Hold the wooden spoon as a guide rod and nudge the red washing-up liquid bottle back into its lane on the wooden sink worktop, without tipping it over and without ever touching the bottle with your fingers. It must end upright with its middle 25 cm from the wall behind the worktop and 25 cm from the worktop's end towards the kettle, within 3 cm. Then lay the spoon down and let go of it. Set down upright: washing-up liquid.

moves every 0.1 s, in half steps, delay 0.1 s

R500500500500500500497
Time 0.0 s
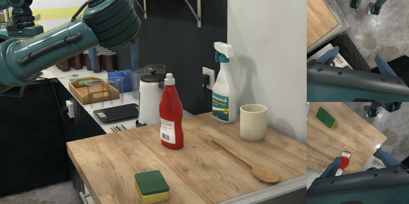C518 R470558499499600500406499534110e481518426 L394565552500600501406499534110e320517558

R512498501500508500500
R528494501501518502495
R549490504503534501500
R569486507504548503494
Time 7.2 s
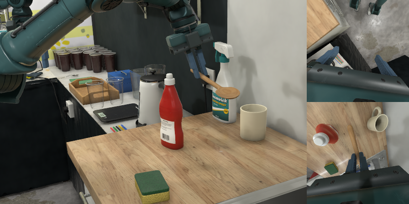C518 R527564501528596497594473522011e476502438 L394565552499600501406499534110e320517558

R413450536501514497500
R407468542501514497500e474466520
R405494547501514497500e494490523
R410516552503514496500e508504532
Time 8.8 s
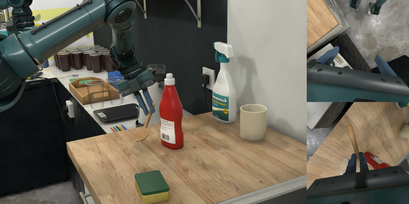C518 R491606535535593486593464490011e476513479 L394565553500600501406499534110e320517558

R515564515501504497500
R510542511
R505520504
R501506502
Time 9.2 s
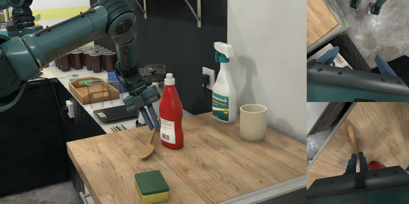C518 R494619538536592486592462487011e475521487 L394565553500600501406499534110e320517558

hold
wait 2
R510498497
R522498495500498500500
R527498495
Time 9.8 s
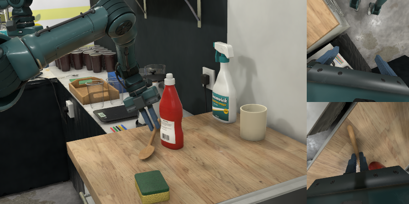C518 R495619538536592486592462487011e475521487 L394565553500600501406499534110e320517558

R525498496500498500500
R523498497
R523500497
R525500496
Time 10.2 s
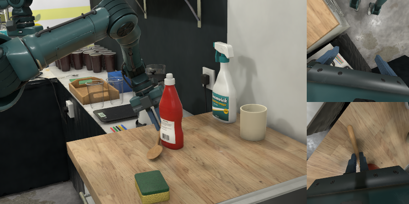C518 R500618538536592487592463488011e476522486 L394565553500600501406499534110e320517558

R527500495
R531500495
R533500494e511514490
R542500494
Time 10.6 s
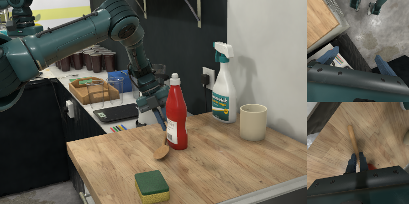C518 R506618537536592487592462488011e478524484 L394565553500600501406499534110e320517558

R548500493
R553500493e502506499
R554500492e496502509
R553500493e490498516
